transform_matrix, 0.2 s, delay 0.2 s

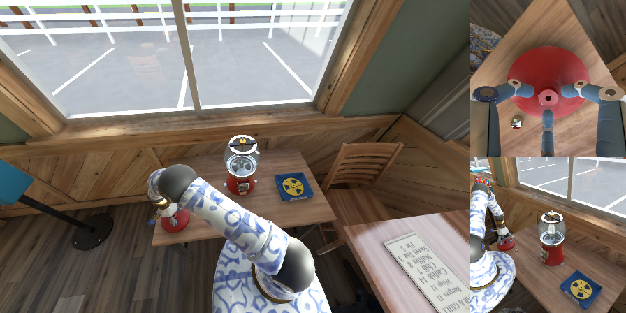R 369 426 43, -1 0 -100, 94 33 -1, 46, tips 0 -31 133, 27 15 133, -27 15 133. Base. Head -7 49. Camera 18 142 884, 66 -8 -75, -12 -99 0
matrix: -0.329 0.944 -0.011 0.369 0.944 0.329 0.000 0.426 0.004 -0.011 -1.000 0.043; gripper: 0.046; thumb: 0.000 -0.031 0.133; index: 0.027 0.015 0.133; middle: -0.027 0.015 0.133
base: 0.000 0.000 0.000
head: -0.121 0.849

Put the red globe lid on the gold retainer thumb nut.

matrix: -0.329 0.944 -0.010 0.370 0.944 0.329 0.002 0.426 0.005 -0.008 -1.000 0.033; gripper: 0.044; thumb: 0.000 -0.029 0.133; index: 0.024 0.014 0.133; middle: -0.024 0.014 0.133
